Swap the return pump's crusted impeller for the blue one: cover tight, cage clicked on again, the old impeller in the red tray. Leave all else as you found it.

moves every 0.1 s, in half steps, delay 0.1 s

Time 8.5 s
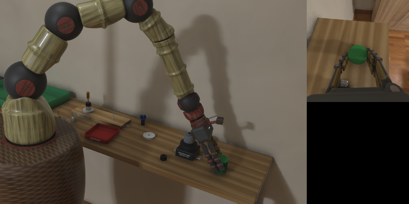C525 R575693532550585483468500405057e487545525

hold
hold
hold
hold
hold
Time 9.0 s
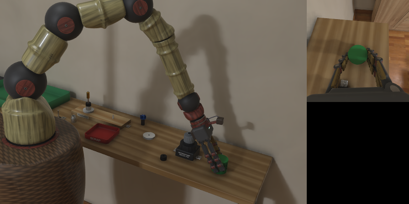C525 R575693532550585483468500405063e487545525

hold
hold
hold
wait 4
R496496502
R495496502
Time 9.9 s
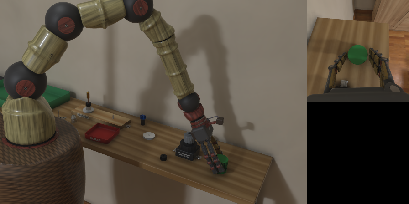C525 R575693532550585483468500405078e487545525

hold
hold
hold
R490476502
R485456505502502499500
R481440506506510499500
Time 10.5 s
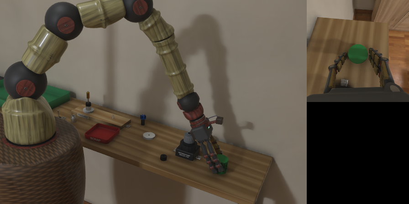C525 R574691532550585483468500405078e485541525

R477440504513526501500
R486446502530554499500
R489458500547578501500
R494464501552592503500
R495466502550596504500
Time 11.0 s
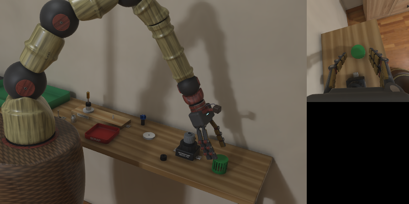C525 R570678533544588485436519425078e481532523

R493468503546598504500
R490468502542600505500
R490470507540600506500
R490472507536602508500
R490474507533602509500
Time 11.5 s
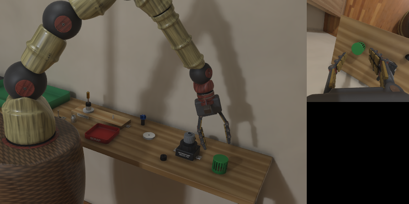C525 R569669534527596490408529526078e480527519

R489474509530602508486
R482474514525604511500
R478474519521604513500
R471476524517604512500
R467480528515604513500
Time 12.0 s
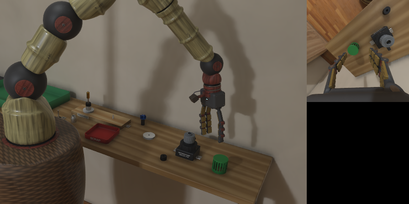C525 R565663538511599495471507596076e480526518

R463486534512604512500
R461494535509606511500
R460498538505606506500
R458498539501606502500
R458498539500608500500
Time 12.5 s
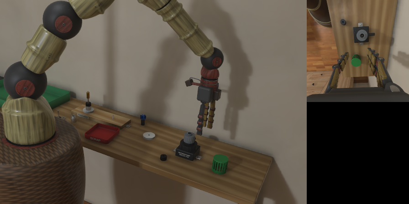C525 R556662548500600500564500577064e478525522

R463500534500608500500
R470502527500608500500
R476504520500608500500
R482502514502608499500
R489500509502606499500
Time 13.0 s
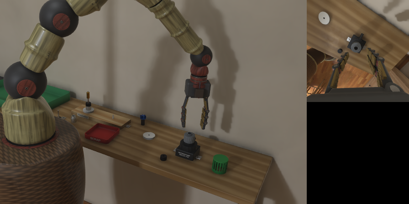C525 R548663555500600499599500486064e475524525

R493500503500602500500
R493502503500594500500
R492506506500562500500
R492510506500528500500
hold
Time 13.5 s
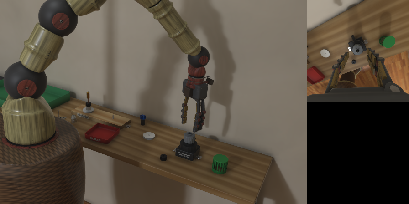C525 R546665557500600500561500421064e475524526

R496500502
hold
hold
hold
R499510498500500500494
R499526498
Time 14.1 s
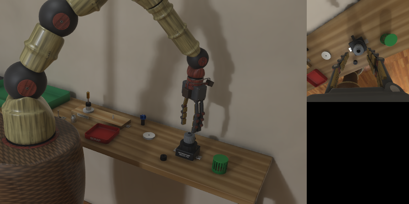C525 R546666557500600500560500420064e475525526

R499536498
R500536500499500498500
R499536498
R497532499
R497524499
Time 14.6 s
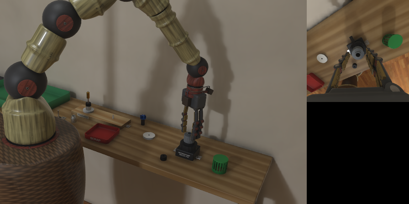C525 R547675557500600500560500420058e479530528

R496516500
hold
R498498501
R498496501500500500472
hold
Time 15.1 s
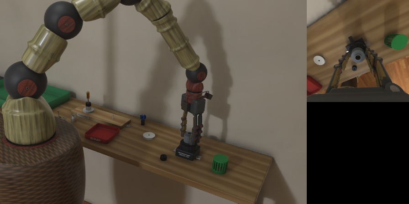C525 R547680557500600500560500420058e481532529

hold
hold
hold
hold
hold
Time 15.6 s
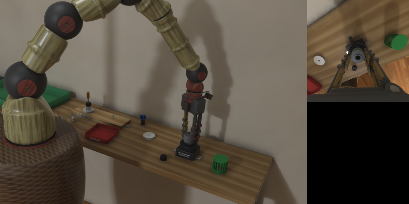C525 R547680557500600500560500420043e481532529

hold
hold
hold
hold
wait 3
R498496501502474499500
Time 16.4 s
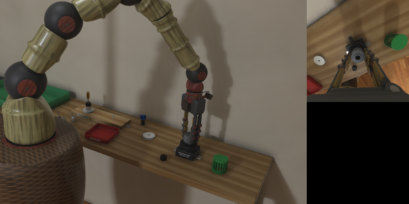C525 R547680557500600500560500420043e481532529

R498496501502446499500
R498494501500418500500
R498494501500400500500
R498494501502392499500
R496494502503390501500
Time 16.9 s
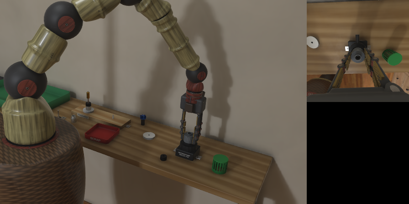C525 R547679557500600499596500473043e481532529

R496494502501390502500
R496492502501390502500
R496492502501390502500
R496492502501390502500
R496492500501390502500
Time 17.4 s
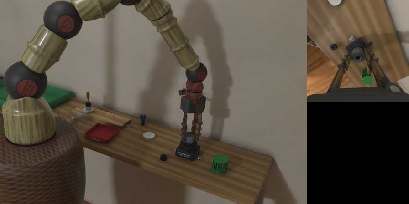C525 R547679557501600500572500569043e480532528

R496492500501390502500
R494492501501390502500
R494492501501390502500
R494492501499390503500
R494492501499390503500
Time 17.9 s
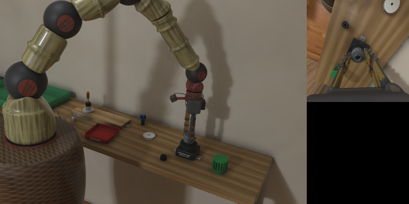C525 R547679557501600500478500598043e480532528

R494492501499392503500
R493492499498392501500
R495492498498390501500
R495492498498390501500
R495492498498390501500
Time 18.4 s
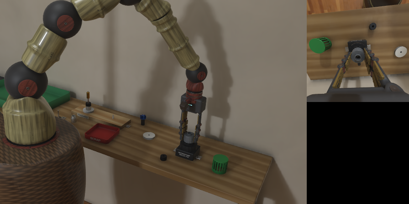C525 R547679557501600500405500532043e480532528

R495492498498390501500
R495492498500390500500
R495492498500390500500
R497492497498390501500
R497492497498390501500
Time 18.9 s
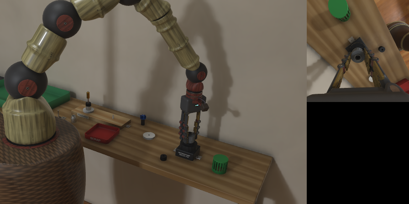C525 R547679557500600500418501443043e480532528

R497492497500390500500
R497492499500394500500
R497492499500412500500
R497492499500434500500
R497492499500462500500
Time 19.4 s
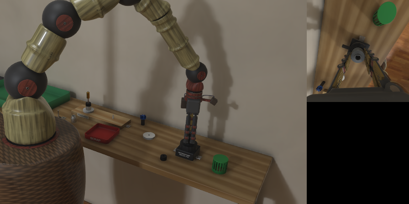C525 R547679557500600500505500400043e480532528

hold
hold
hold
R497496499
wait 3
R497496499500500500511
hold
hold
R497494499
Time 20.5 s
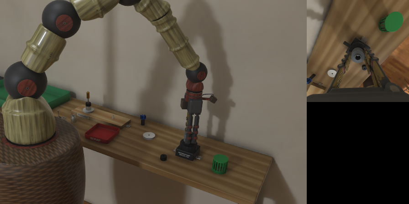C525 R547679557500600500516500401043e480533528

hold
hold
hold
R498498501
R497498499500510500500
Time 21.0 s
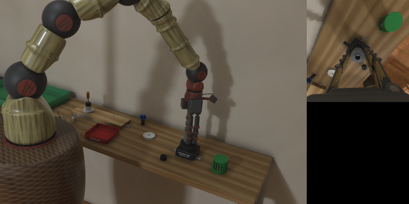C525 R547679557500600500516500401054e480533528

R497498499500532500500
R497498499499560498500
R497496499499586498500
R496496500500602500500
R498496501500608500500
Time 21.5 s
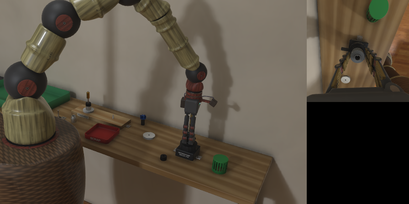C525 R547679557500600500465500406054e480533528

R498496501500610500500
R498496501500610500500
R497496499500610500500
R497496499500610500500
R497496499498610501500
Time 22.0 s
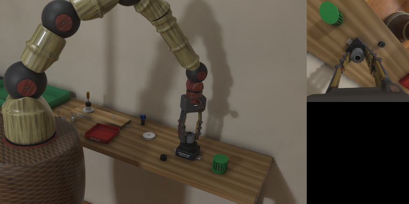C525 R547679557500600500400500492054e480533528

R497498499498610501500
R496498500499610498500
R496496500499608498500
R497496499500608500500
R498498501500610500500
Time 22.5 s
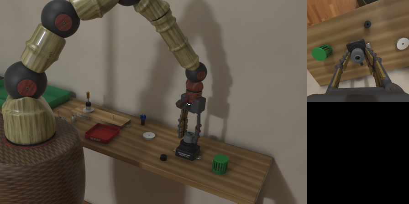C525 R547679557500600500441500581054e480533528

R497498499500610500500
R497496499500610500500
R497496499500610500500
R496496500500610500500
R496496500500610500500
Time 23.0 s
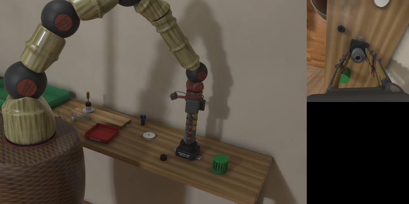C525 R547679557500600500539500592054e480533528

R498496501499610498500
R498496501499608498500
R498496501500608500500
R497496499500610500500
R497496499500610500500
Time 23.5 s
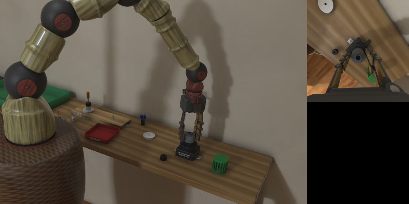C525 R547679557500600500599500514054e480533528

R497496499500610500500
R498496501499610498500
R498496501499602498476
R498496501500582500500
R497496499500558500500
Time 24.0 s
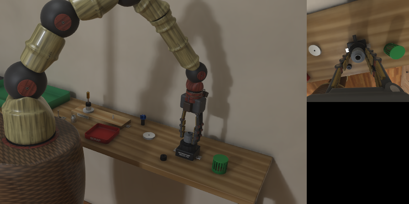C525 R547679557500600500574500433054e480533528

R497496499500528500500
hold
hold
hold
hold
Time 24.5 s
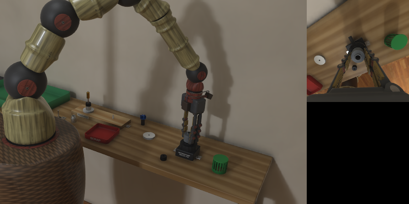C525 R547679557500600500560500420043e480533528

R498496501499476498500
R498496501500446500500
R498496501500420500500
R498496501500400500500
R498494501502392499500
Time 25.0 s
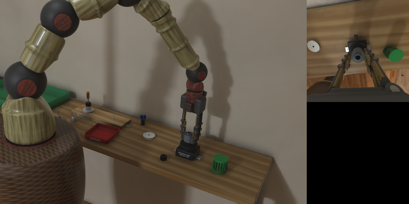C525 R547679557500600500593500464042e480533528

R496494502502392499500
R496494502500390500500
R496494502500390500500
R495494502501390502500
R495492502501390502500
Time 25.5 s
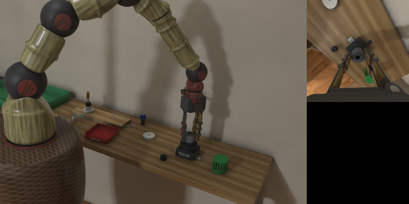C525 R547679557500600499579500561042e479533528

R494492501501390502500
R494492501501390502500
R494492501501392502500
R494494501501392502500
R493494499501390502500
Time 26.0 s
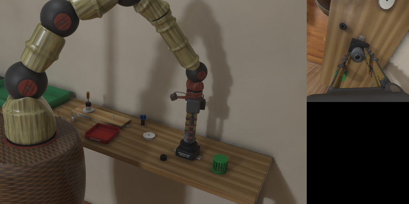C525 R547679557501600500489500599042e479533528

R493494499499390503500
R493494499499390503500
R493494499499390503500
R492494497499390503500
R492494497499390503500
